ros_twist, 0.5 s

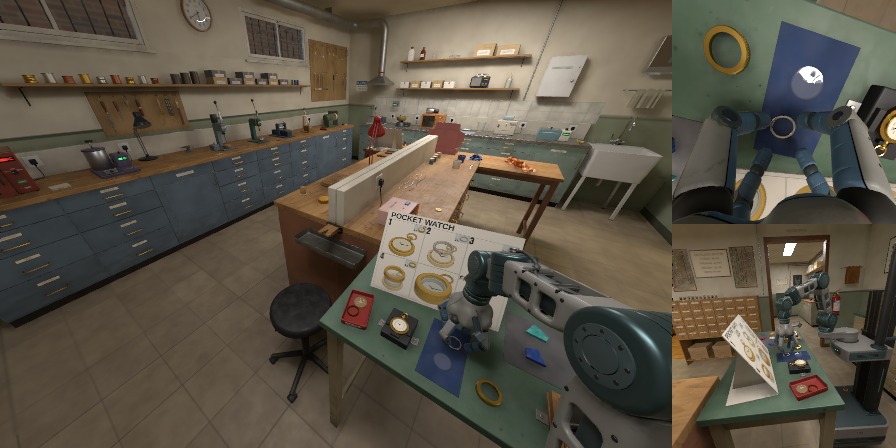R 528 184 50, 0 0 -100, 44 90 0, 55, tips 0 -37 158, 37 0 158, 0 37 158, -37 0 158. Base. Camera 10 219 658, 67 53 -52, 62 -78 0

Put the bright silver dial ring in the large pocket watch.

twist: {linear: {x: 0.002, y: -0.001, z: -0.051}, angular: {x: 0.00, y: 0.00, z: 0.00}}
gripper: {position: 0.055}
thumb: {thumb_x: 0.000, thumb_y: 0.000, thumb_z: 0.000}
index: {index_x: 0.000, index_y: 0.000, index_z: 0.000}
middle: {middle_x: 0.000, middle_y: 0.000, middle_z: 0.000}
ring: {ring_x: 0.000, ring_y: 0.000, ring_z: 0.000}
cmd_vel: {linear: {x: 0.000, y: 0.000}, angular: {z: 0.000}}
